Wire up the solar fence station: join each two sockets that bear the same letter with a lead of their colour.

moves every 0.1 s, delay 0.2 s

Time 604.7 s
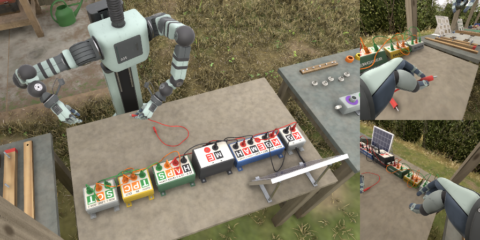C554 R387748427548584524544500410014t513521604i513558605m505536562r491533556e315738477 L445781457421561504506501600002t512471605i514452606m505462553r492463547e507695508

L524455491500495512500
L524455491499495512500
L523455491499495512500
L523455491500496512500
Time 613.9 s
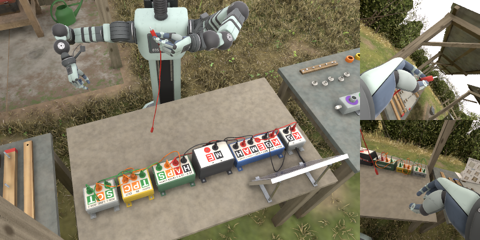C554 R386748476554584496493500400014t513521604i513558605m505536562r491533556e349738555 L479644434407470520521500598001t511471604i513451606m505462552r492463547e559673511

hold
hold
hold
hold
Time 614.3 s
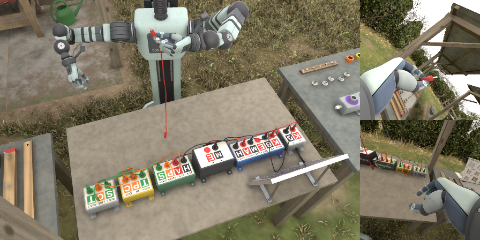C554 R386748476554584496493500400014t513521604i513558605m505536562r491533556e349738555 L479644434407470520521500598001t511471604i513451606m505462552r492463547e559673511

hold
hold
hold
hold
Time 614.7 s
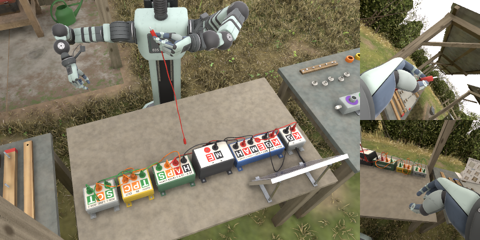C554 R386748476554584496493500400014t513521604i513558605m505536562r491533556e349738555 L479644434407470520521500598001t511471604i513451606m505462552r492463547e559673511

hold
hold
hold
hold
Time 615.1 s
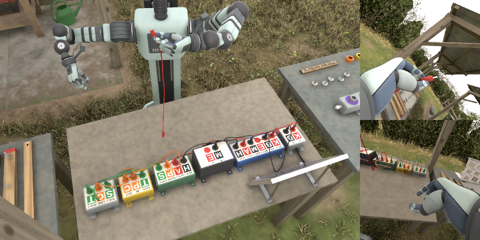C554 R386748476554584496493500400014t513521604i513558605m505536562r491533556e349738555 L479644434407470520521500598001t511471604i513451606m505462552r492463547e559673511

hold
hold
hold
hold
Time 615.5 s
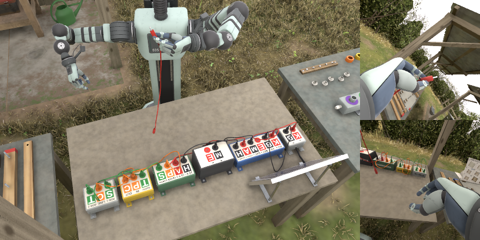C554 R386748476554584496493500400014t513521604i513558605m505536562r491533556e349738555 L479644434407470520521500598001t511471604i513451606m505462552r492463547e559673511

hold
hold
hold
hold
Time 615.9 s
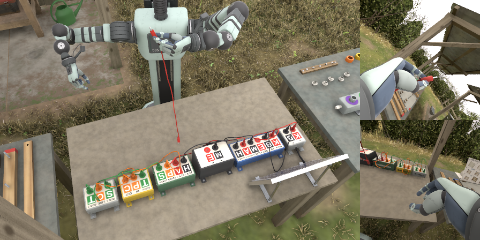C554 R386748476554584496493500400014t513521604i513558605m505536562r491533556e349738555 L479644434407470520521500598001t511471604i513451606m505462552r492463547e559673511

hold
hold
hold
hold
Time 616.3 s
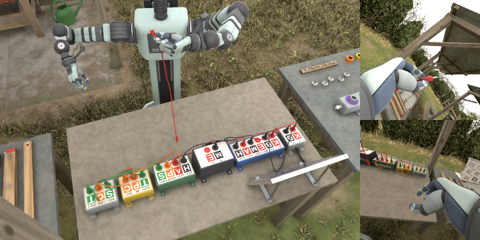C554 R386748476554584496493500400014t513521604i513558605m505536562r491533556e349738555 L479644434407470520521500598001t511471604i513451606m505462552r492463547e559673511

hold
hold
hold
hold
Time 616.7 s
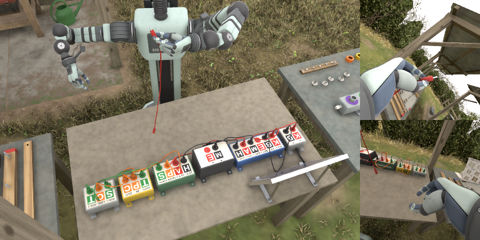C554 R386748476554584496493500400014t513521604i513558605m505536562r491533556e349738555 L479644434407470520521500598001t511471604i513451606m505462552r492463547e559673511

L502501513500502500500
L503504525500504500500
L503512534498507496500
L503522535496508492500t503488496
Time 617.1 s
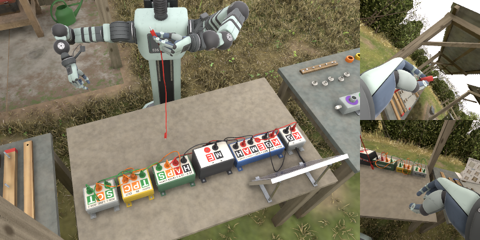C554 R386748476554584496493500400014t513521604i513558605m505536562r491533556e349738555 L479645437407470521523499597001t511471604i513451606m505462552r492463547e562673514

L503531525495508488500t503486496i502514495
L502536513494508485500t503484494i503517493
L501539504494507484500t503481493i504519492
L501539501493506484500t503479492i504522490
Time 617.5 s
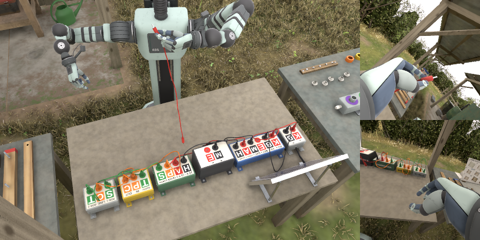C554 R386747476554584496493500400014t513521604i513558605m505536562r491533556e349738555 L480656449407485533533501594001t511471604i513451606m505462552r492463547e566673517

L502536501492505484500t503486495i503515494
L503534500492505484500t502488496i502513495
L505533498491505484500
L505533496491506484500
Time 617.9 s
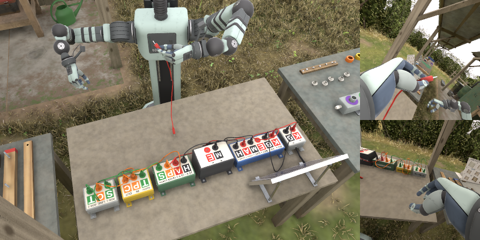C554 R386748476554584496493500400014t513521604i513558605m505536562r491533556e349738555 L481673449409511541541502591001t511470604i514451606m505462552r492463547e564673515

L506532495491505484500
L506532496491505484500
L506530496490505485500
L506530496490505485500
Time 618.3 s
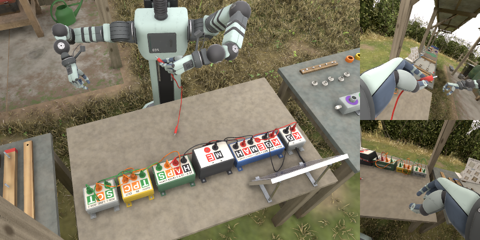C554 R386748476554584496493500400014t513521604i513558605m505536562r491533556e349738555 L483689447418537544548503587001t511471604i513451606m505462552r492463547e560673512

L507530495490505485500
L507529495490505485500
L507529494489505485500
L508529495488505486500
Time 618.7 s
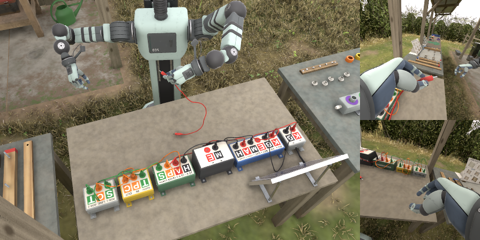C554 R386748476554584496493500400014t513521604i513558605m505536562r491533556e349738555 L486703444433560543556503583001t511471604i513451606m505462552r492463547e554672509

L508528495488504486500
L509527494488504486500
L509526494488505487500
L510525493488505487500
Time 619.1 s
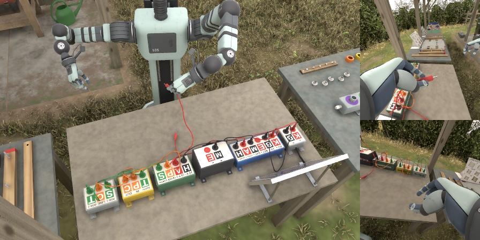C554 R386748476554584496493500400014t513521604i513558605m505536562r491533556e349738555 L489716441451580535562505578001t511471604i513451606m505462552r492463547e546669509

L511524493487504487500
L511523493487504487500
L512522493487504487500
L513522492487504488500
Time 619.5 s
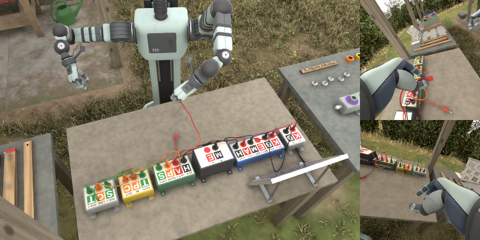C554 R386748476554584496493500400014t513521604i513558605m505536562r491533556e349738555 L494728437470593521568506573001t511471604i513451606m505462552r492463547e538667509

L514521491486504488500
L514520491486504488500
L515518491486504488500
L516517490485504489500
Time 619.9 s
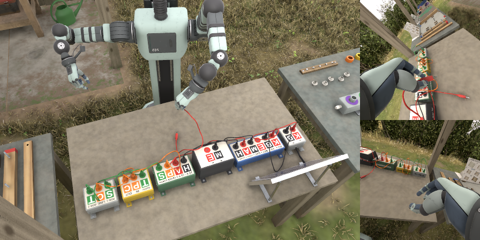C554 R386748476554584496493500400014t513521604i513558605m505536562r491533556e349738555 L500737432489599503574506567001t511471604i513451606m505462552r492463547e529666508

L517515490485504489500
L518515490485504489500
L519515489485504490500
L519515488485504490500
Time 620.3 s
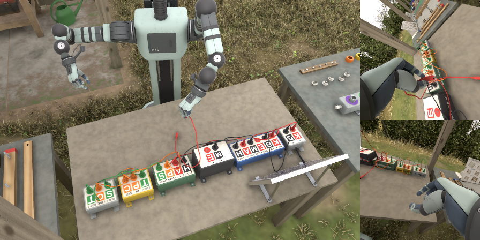C554 R386748476554584496493500400014t513521604i513558605m505536562r491533556e349738555 L507745427505598482579507561001t511471604i513451606m505462552r492463547e523667508

L520515487485504490500
L520516487484504491500
L520518486484504491500
L521521485484504491500
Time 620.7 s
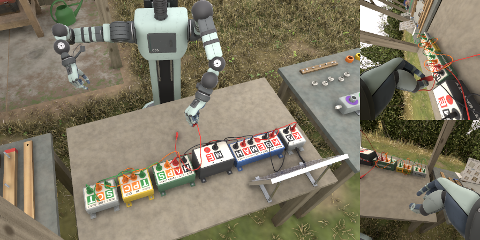C554 R386748476554584496493500400014t513521604i513558605m505536562r491533556e349738555 L515751420517590460584508554001t511471604i513451606m505462552r492463547e522670504

L521527482486503493500
L520531479489502495500
L515530481493501497500
L509525485
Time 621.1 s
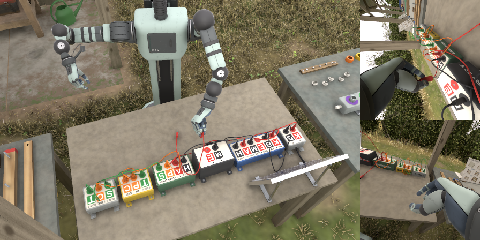C554 R386748476554584496493500400014t513521604i513558605m505536562r491533556e349738555 L524761412524577440588509547001t511471604i513451606m505462552r492463547e526680495

L504514493
L501503499500500500500
hold
hold
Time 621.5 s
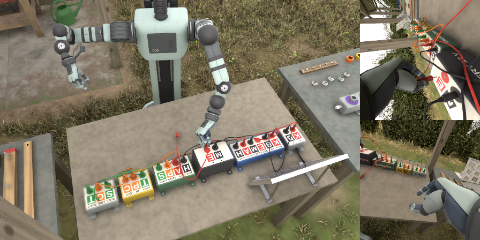C554 R386748476554584496493500400014t513521604i513558605m505536562r491533556e349738555 L527770405525574437588509546001t511471604i513451606m505462552r492463547e528686490

L501500501
hold
hold
hold
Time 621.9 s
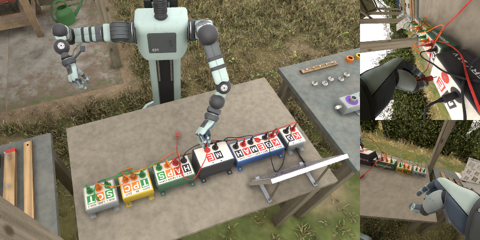C554 R386748476554584496493500400014t513521604i513558605m505536562r491533556e349738555 L527770406525574437588509546001t511471604i513451606m505462552r492463547e528686490

L500499501
hold
hold
hold
L503502504499500501500
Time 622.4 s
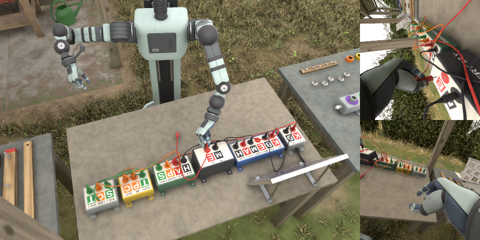C554 R386748476554584496493500400014t513521604i513558605m505536562r491533556e349738555 L527770405525574437588509546001t511471604i513451606m505462552r492463547e528686490

L505504507498500501500
L506505508498500501500
L505505507498500501500
L503503505
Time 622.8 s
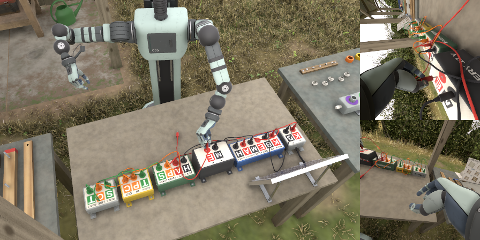C554 R386748476554584496493500400014t513521604i513558605m505536562r491533556e349738555 L528771407524573436588511546001t511471604i513451606m505462552r492463547e529687490

hold
L501499501
hold
hold
hold
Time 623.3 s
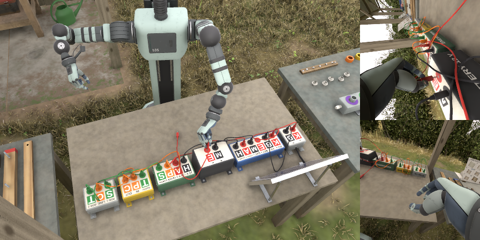C554 R386748476554584496493500400014t513521604i513558605m505536562r491533556e349738555 L529772408524572435588512546001t511471604i513451606m505462552r492463547e530687490

hold
hold
L501499502
hold
L501499501
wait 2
L501499502t501488496
L502500502499500500500
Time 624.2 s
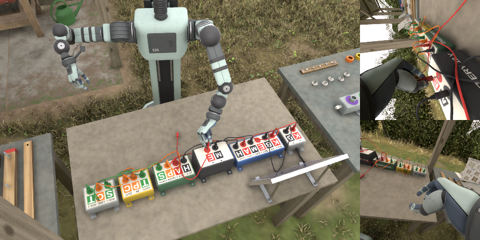C554 R386748476554584496493500400014t513521604i513558605m505536562r491533556e349738555 L529772408524572435588512546001t511471604i513451606m505462552r492463547e530687490

L502501502
L501503502
L501504501t501489497i502512496
L501504501
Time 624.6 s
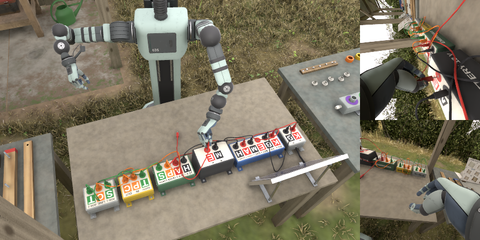C554 R386748476554584496493500400014t513521604i513558605m505536562r491533556e349738555 L529773409524572434588512546001t511471604i513451606m505462552r492463547e530687489

hold
hold
Lt502489496
L501500501
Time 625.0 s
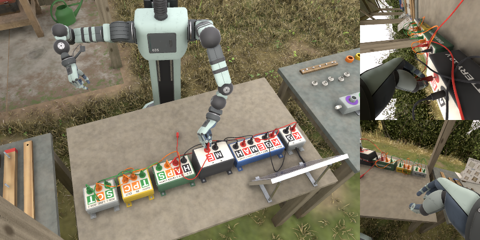C554 R386748476554584496493500400014t513521604i513558605m505536562r491533556e349738555 L529774409524572434588512546001t510471604i513451606m505462552r492463547e530688489

L501501501
L501502502498500502500
L502502502498500503500
L502503502498500502500t502487496i502515495
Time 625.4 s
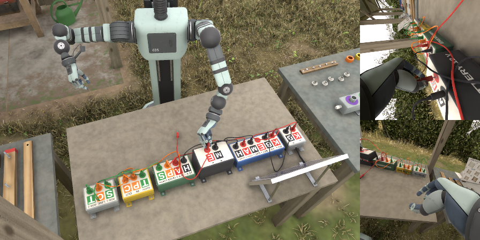C554 R386748476554584496493500400014t513521604i513558605m505536562r491533556e349738555 L529774409523571434588514545001t510471604i513451606m505462552r492463547e531689489

L502503501499500502500t503485495i503517494
L501504502499500502500t503483494i503519492
L502505502499500502500t504481492i504521490
L502506502499500502500t504479492i501523489
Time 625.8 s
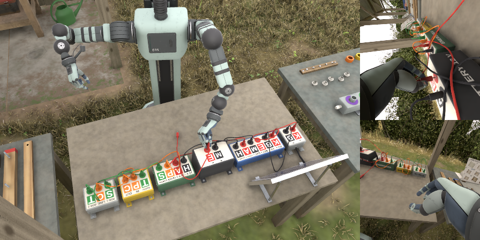C554 R386748476554584496493500400014t513521604i513558605m505536562r491533556e349738555 L529774409521570432587518545000t510470604i516451606m505462552r492463547e533690488

L503504501500500502500t507480491
L503501500500500501500t508480492i501521489
L503500500
hold
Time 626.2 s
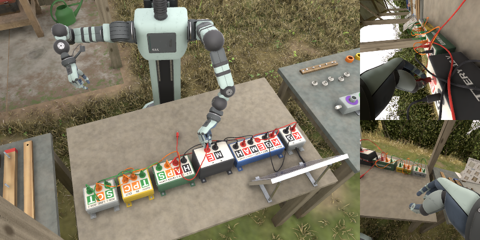C554 R386748476554584496493500400014t513521604i513558605m505536562r491533556e349738555 L529775409518570431587521545000t506468603i515454605m505462552r492463547e534691488

L503500501
hold
hold
hold
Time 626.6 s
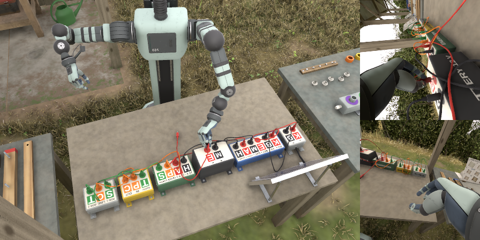C554 R386748476554584496493500400014t513521604i513558605m505536562r491533556e349738555 L529775409518570431587521545000t506469603i515454605m505462552r492463547e535691488

L501502502497500499500
L499503503494500499500
L500503503
L502504502498500501500
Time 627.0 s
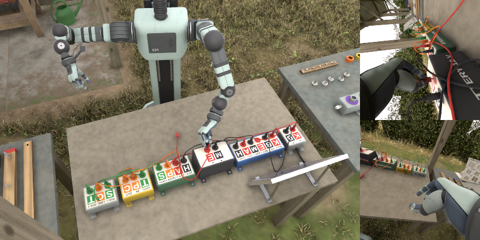C554 R386748476554584496493500400014t513521604i513558605m505536562r491533556e349738555 L529775409519567428587522544000t506468603i515454605m505462552r492463547e535692487

L502504501499499502500
L502505502499500502500
L502505502499500502500
L503506501500500502500
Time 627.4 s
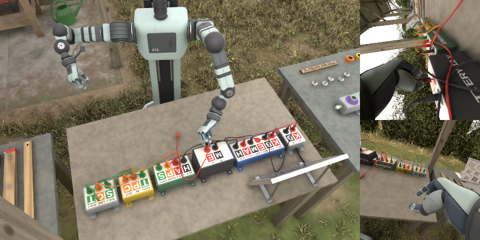C554 R386748476554584496493500400014t513521604i513558605m505536562r491533556e349738555 L528776410518565426587525543000t505468603i515454605m505462552r492463547e536693487

L502503500
L501501501
hold
hold
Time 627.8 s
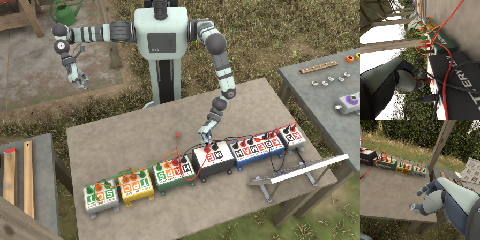C554 R386748476554584496493500400014t513521604i513558605m505536562r491533556e349738555 L529777410516565426586527543000t506468603i515454605m505462552r492463547e537694486

L498497507t507485495i502516493
L496494512t502495499i500506498
L496494510t499502500i500498500
L498497504500500499500t502509502i499489503m500501504r500501504
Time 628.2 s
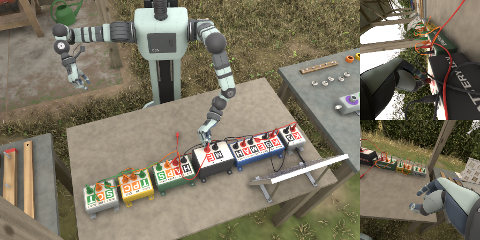C554 R386748476554584496493500400014t513521604i513558605m505536562r491533556e349738555 L528776412517565426586527543000t507463602i515460603m505462552r492463547e536692487

L499497500503500494500t504511502i498487502r500503505
L499495498506500489500t505509501m500501506r500502506
L499493498507500486500m500500504r500501504
L500493499507500485500t502502500m500499503r500500503
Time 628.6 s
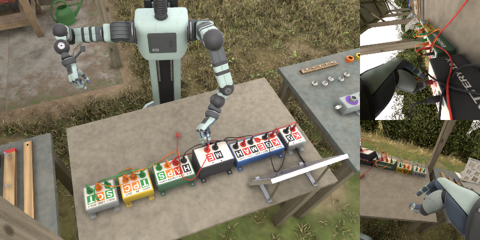C554 R386747476554584496493500400014t513521604i513558605m505536562r491533556e349738555 L527774412522567429588518544005t510474604i513448605m505463557r492466552e531688489

L500493499507500485500m500500502r500500502
L500493498508500486500m500500502
L500493498508500486500r500500501e483492508
L501494499507500486500m500500502e490493507
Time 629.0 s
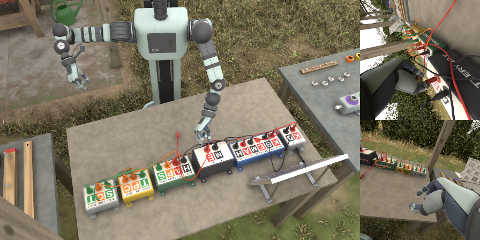C554 R386748476554584496493500400014t513521604i513558605m505536562r491533556e349738555 L527772411537568436589493545009t512476604i513445606m506463560r492466555e519684492

L501496500504500491500e495496504
L501499500
L504501495e507503496
L506503491e511506493
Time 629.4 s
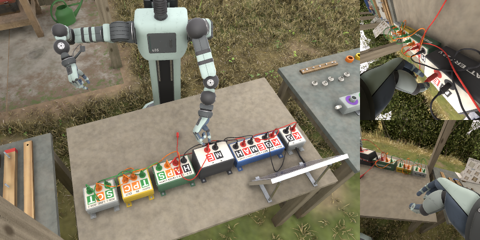C554 R386748476554584496493500400014t513521604i513558605m505536562r491533556e349738555 L527770411547566441587478544009t512476604i513445606m506463562r492466555e517681495

L505503493
hold
hold
hold
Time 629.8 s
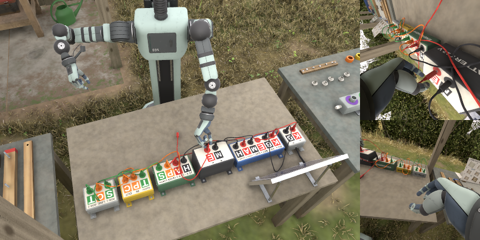C554 R386748476554584496493500400014t513521604i513558605m505536562r491533556e349738555 L529771408546566441587478544009t512476604i513445606m506463562r492466555e520683493

hold
Li500502500
L502500500t501496500i501506500
hold
Li501506500
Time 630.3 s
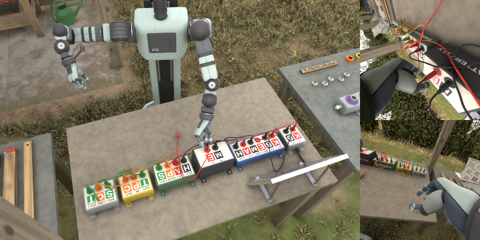C554 R386748476554584496493500400014t513521604i513558605m505536562r491533556e349738555 L529771408546566441587478544008t512476604i513446606m506463562r492466555e520683493

Lt500497501i500506500
Lt500497501i500506500
Lt500496500i500506499
Li501506498
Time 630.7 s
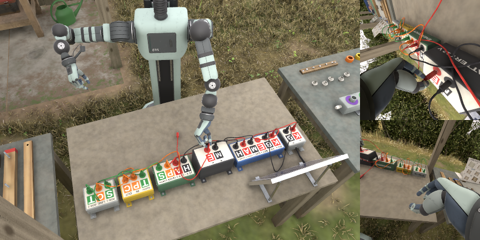C554 R386748476554584496493500400014t513521604i513558605m505536562r491533556e349738555 L529771408546566441587478544001t512472605i513453606m506463562r492466555e520683493

Lt501488496i502513495m500500499r500500499
L502501502t502482493i504519492m500500497r500500497
L502504502t502480492i504520491
L502507503m500500497
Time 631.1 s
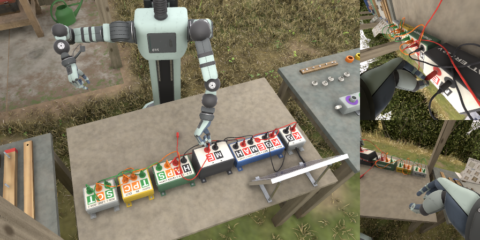C554 R386748476554584496493500400014t513521604i513558605m505536562r491533556e349738555 L529771408546566441587478544000t513470605i514455606m506463561r492466554e520683493

L503510503t502481493i504520491m500500497r500500498
L504513503r500500498
L504515503m500500497r500500498
L505518504
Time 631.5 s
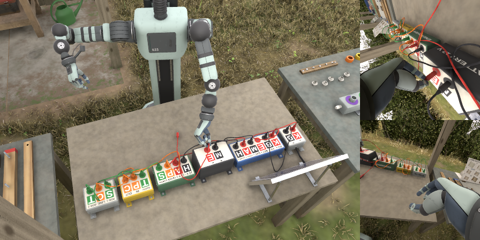C554 R386747477554584496493500400014t513521604i513558605m505536562r491533556e349738555 L529772408546565440587479544000t511470605i514456606m506463557r492466551e520684492

L506520504m500500498r500500498
L508519503m500500498
L508523504
L509525505m500499498r500499498
